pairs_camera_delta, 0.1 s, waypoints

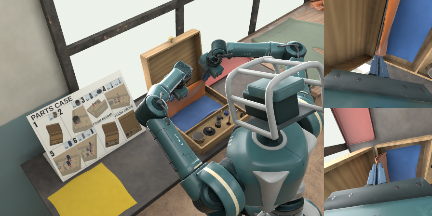R 201 -141 1542, -17 51 85, 63 72 -30, 3. L 39 -42 1447, -18 49 85, 61 73 -30, 3. Base. Camera 1907, -5 -72 -69

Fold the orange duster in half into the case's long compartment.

R: position x=+9 y=+15 z=+1 rotation rx=-0.9 ry=+0.9 rz=-1.1 grip=+1 | L: position x=+8 y=+15 z=+1 rotation rx=-0.2 ry=+0.1 rz=-0.1 grip=-3 | base forward=-1 left=+0 turn_left=+0.0
